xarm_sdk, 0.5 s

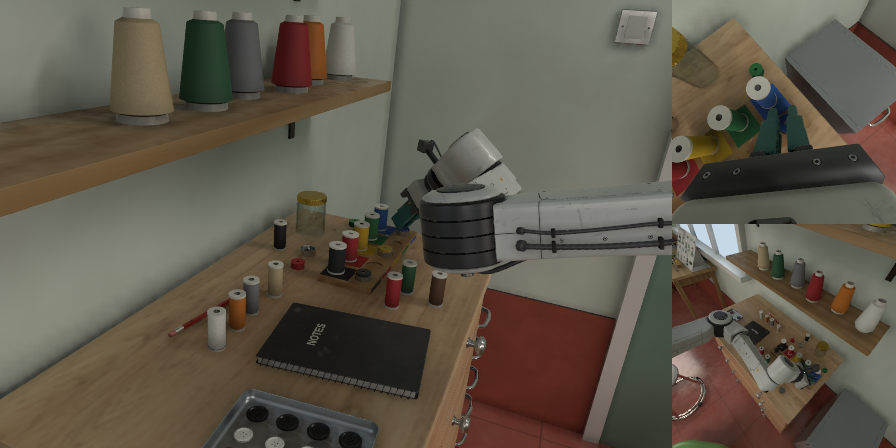R 516 -612 893, 22 -61 -76, -94 -35 1, 14. Base. Camera 975 344 1281, -29 -88 -36, -96 29 7
arm.set_servo_cartesian([516.2, -611.9, 893.0, 179.4, -40.7, -69.2])
arm.set_gripper_position(127)
base.move(0.0, 0.0, 0.0)

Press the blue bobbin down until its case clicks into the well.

arm.set_servo_cartesian([516.0, -611.6, 874.8, 179.4, -40.2, -69.2])
